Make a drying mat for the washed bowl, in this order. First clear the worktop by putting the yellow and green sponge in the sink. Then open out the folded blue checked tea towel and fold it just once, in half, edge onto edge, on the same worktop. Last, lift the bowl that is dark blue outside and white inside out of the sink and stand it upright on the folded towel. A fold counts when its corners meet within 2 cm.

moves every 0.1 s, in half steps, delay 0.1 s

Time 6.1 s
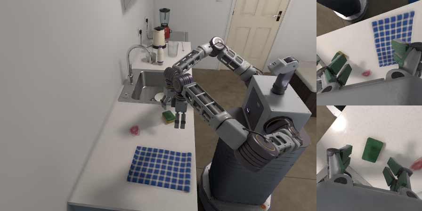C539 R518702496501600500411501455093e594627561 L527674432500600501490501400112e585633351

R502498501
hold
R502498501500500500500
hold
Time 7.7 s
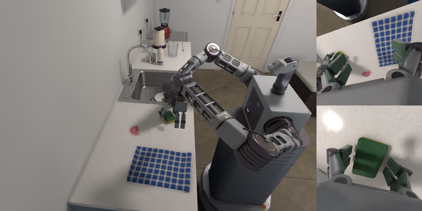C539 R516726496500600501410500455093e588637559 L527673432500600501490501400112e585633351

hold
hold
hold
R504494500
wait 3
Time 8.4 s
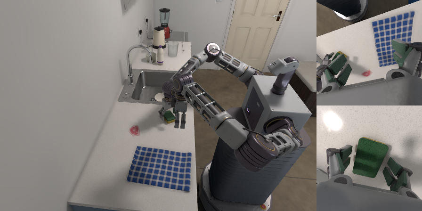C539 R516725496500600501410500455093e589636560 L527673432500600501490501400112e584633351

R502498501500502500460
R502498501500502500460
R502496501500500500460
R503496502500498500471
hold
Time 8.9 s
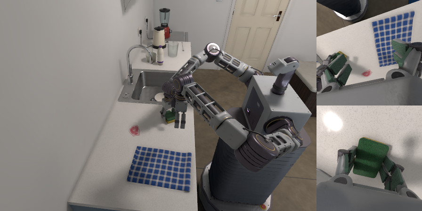C539 R516725496500600501410500456053e589636560 L527673432500600501490501400112e584633351

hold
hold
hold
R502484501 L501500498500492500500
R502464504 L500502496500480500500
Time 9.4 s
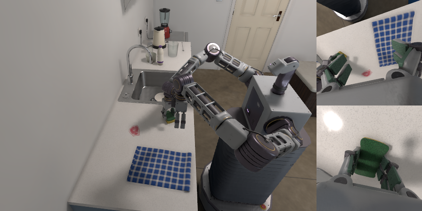C539 R516724496500600501410500455052e589636560 L527674432500600501492501400112e585633351

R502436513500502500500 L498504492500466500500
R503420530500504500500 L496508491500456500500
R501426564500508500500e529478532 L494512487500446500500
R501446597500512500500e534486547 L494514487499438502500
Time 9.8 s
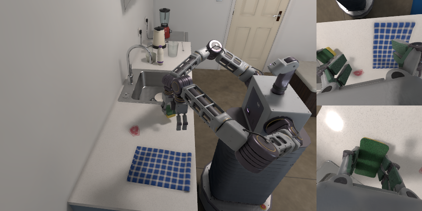C539 R516709505500600501409500459057e594631564 L525676429500600501528501404112e585634350

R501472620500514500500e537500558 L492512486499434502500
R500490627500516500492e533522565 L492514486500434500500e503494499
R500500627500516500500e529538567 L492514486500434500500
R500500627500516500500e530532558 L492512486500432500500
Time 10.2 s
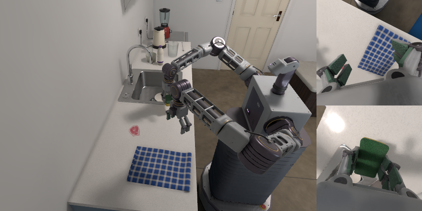C539 R515707528500600500405500468058e602634579 L523679427500600500565500424112e587632349

R502498626501514498500e530530551 L493514484500434500500
R501496625501514498500e527536547 L493512481500434500500
R501498625500516500500 L493514481500434500500
R500500627502516501500 L492514483500434500500
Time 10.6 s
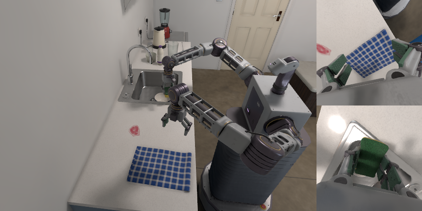C539 R515707554500600499402500479051e610641590 L521683424500600501593500463112e588632348

R501496625502516501500 L492514483499434502500
R502496623503516499500 L493514481499432502500
R502498623501514498500e510530518 L494514482500434500500e501496503
R499498624500514500500 L493514484500434500500e501494506
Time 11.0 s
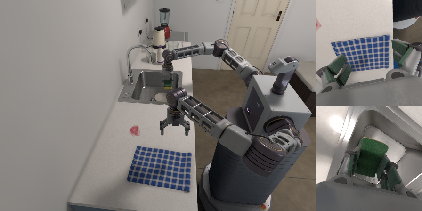C539 R515707584501600499400501491051e615645596 L519687420500600500599500517112e589632347

R501498625500516500500 L492514483500434500500e500496504
R501496625502516501500 L492514483500432500500
R500496622502516501500 L493512481500434500500
R501500620502514501500 L494514480500434500500
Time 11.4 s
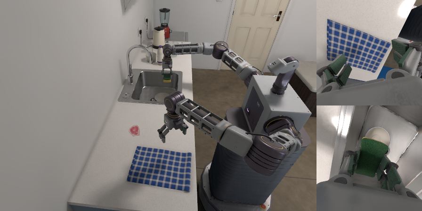C539 R514708610500600499400500502051e615649597 L517690417500600500579500561112e590631346

R500518615503514499500 L493514481499434502500
R502540604503512499500 L493516481499434502500e499494506
R501574571502510501500 L492514483500434500500e501492506
R502602539 L493514481500434500500e497500505
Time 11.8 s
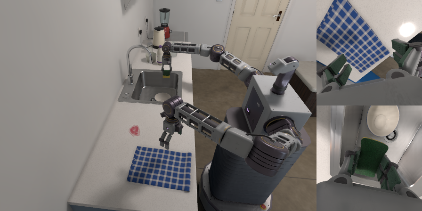C539 R514716629501600499401501510051e610656595 L515693414500600500547500588112e590631346

R501620510 L493514481500434500500e490518496
R501622498 L493514481500434500500e490520496
R501620494 L491514480500432500500
R503618495502500501500 L491516480499434502500
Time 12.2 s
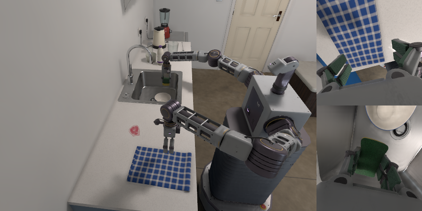C539 R514746630501600499401501511051e607667594 L512697410500600500494500600112e590633345

R504606498 L492512483499434502500e493516496
R504590498 L493512481499434502500e490520496
R503564495 L493514481500432500500e493512500
R503544495 L493516481500434500500e495502504
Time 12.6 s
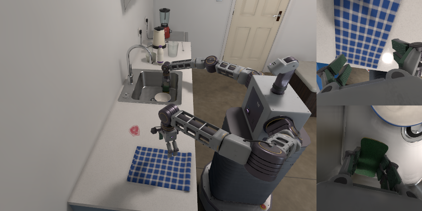C539 R514764630501600499401501511051e603677591 L510701406500600500448500586112e590636344

R502530497 L494514482500434500500e493512500
R504524498 L493514481499434502500e490520496
R504512498 L493514481500434500500
L492514483500434500500
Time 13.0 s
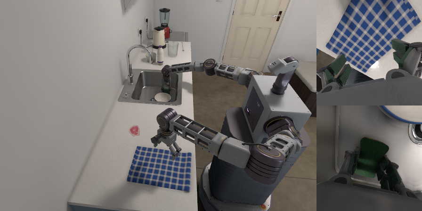C539 R514768630500600499401500511052e602680589 L508704403500600500418500557112e589638342

L492514486500440500500
L493510489499448502500
L496506491499462502500e492520498
L498502492500476500500
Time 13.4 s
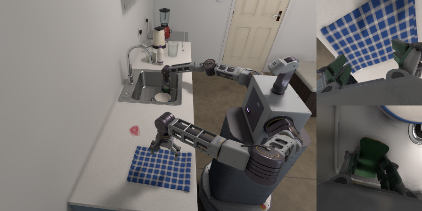C539 R514768630500600499401500511052e601680589 L507706401500600500403500522112e589640342

L500502496500488500500
hold
hold
hold
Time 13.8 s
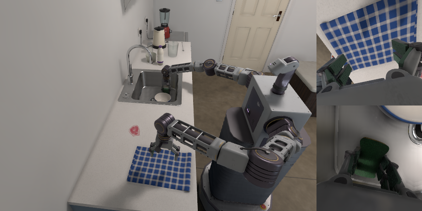C539 R514768630500600499401500511052e601680589 L506707400500600500401500517112e588641341

hold
hold
L504496498
L504494498
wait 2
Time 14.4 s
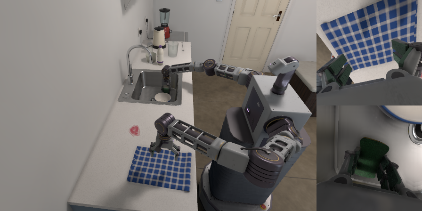C539 R514768630500600499401500511052e601680589 L507706400500600500401500517112e589641341

hold
R504496498
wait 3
R504498498500500500529
hold
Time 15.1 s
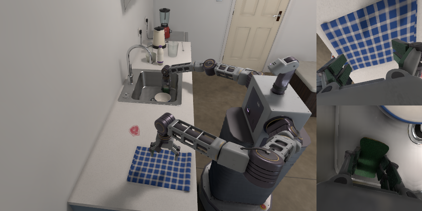C539 R513768630500600499401500511052e601680589 L507706400500600500401500517112e589641341

hold
hold
hold
hold
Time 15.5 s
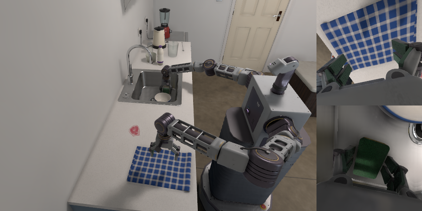C539 R513768630500600499401500511081e601681589 L507706400500600500401500517112e589641341

hold
hold
R506494494
hold
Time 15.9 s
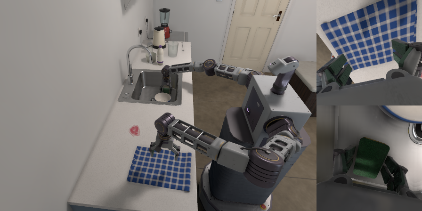C539 R514768630500600499401500511081e602680589 L507706400500600500401500517112e589641341

hold
hold
R505480496502498501500 L501516498
R505462496 L501536498
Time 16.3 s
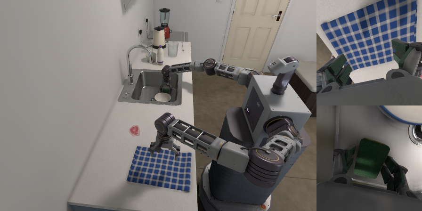C539 R514767630500600500401500510081e603679590 L506707400500600500401500517112e589641341

R504432498500496500500 L501560494
R503408495500492500500 L501572494
R503386495500490500500 L500570496502500501500
R503374495500490500500 L502560497
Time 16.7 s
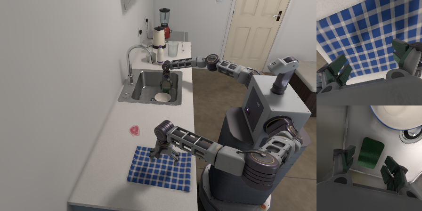C539 R514750630500600500400500505081e608670595 L506722400500600500401500517112e587646341

R504370498500490500500 L502546497
R504370498501490498500 L502536497
R503370495499490497500 L503520499
R506372487498486499497e496452488
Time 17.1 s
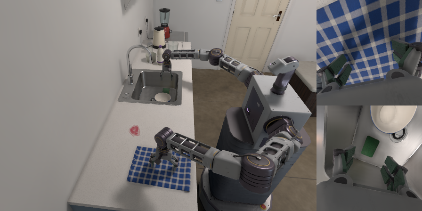C539 R514720629500600500400500497081e611659596 L506730399500600500401500517112e586649341

R521380470500476500500e521448504
R537392452500466500494
R547420439500460500500
R550446434498458499500
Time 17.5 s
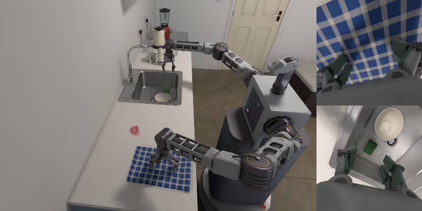C539 R522701619499600501404499472072e621650600 L506730399500600500401500517112e586649341

R553462429499456497495
R558464421499452497500
R565462413498448499495
R570458405498444499500
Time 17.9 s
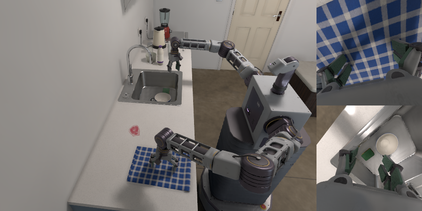C539 R532694605499600501417500445062e634650606 L506730399500600500401500517112e586649341

R574456402498442499495e543500515
R574456400499442497500
R572458401498442496496
R567462410498446496500
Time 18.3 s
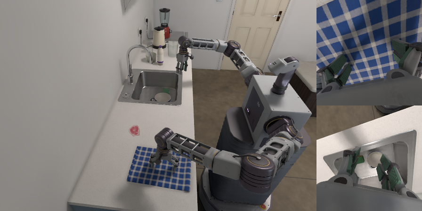C539 R547686585499600502446501416052e643651609 L506730399500600500401500517112e586649341

R558466421497452498500
R545474438498464499500
R531482458498476499500
R515490479499488497500
